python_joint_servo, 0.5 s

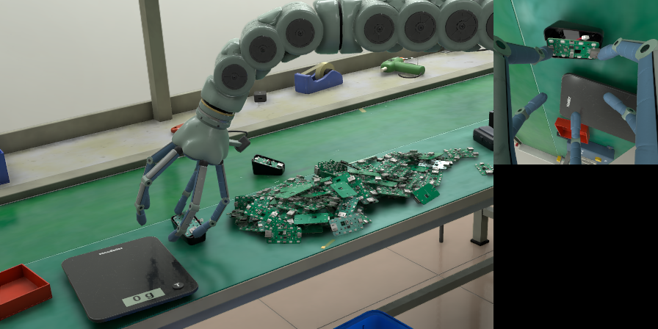R joints -50 29 -2 0 -1 21 -73, 512 640 55, 30 38 -88, -63 77 11, 91, tips 0 -58 191, 53 -17 191, 28 39 191, -28 39 191, -47 -15 191. Torso joints 47. Camera -466 1131 549, 77 -53 -35, -58 -81 -8
arm.servo_j([-0.871, 0.503, -0.041, 0.008, -0.022, 0.366, -1.274])
arm.gripper.move(0.091)
arm.move_thumb(0.000, -0.058, 0.191)
arm.move_index(0.053, -0.017, 0.191)
arm.move_middle(0.028, 0.039, 0.191)
arm.move_ring(-0.028, 0.039, 0.191)
arm.move_little(-0.047, -0.015, 0.191)
torso.move(0.047)

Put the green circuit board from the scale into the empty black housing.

arm.servo_j([-0.871, 0.505, -0.041, 0.004, -0.022, 0.369, -1.274])
arm.gripper.move(0.100)
arm.move_thumb(0.000, -0.063, 0.191)
arm.move_index(0.059, -0.019, 0.191)
arm.move_middle(0.032, 0.044, 0.191)
arm.move_ring(-0.032, 0.044, 0.191)
arm.move_little(-0.053, -0.017, 0.191)
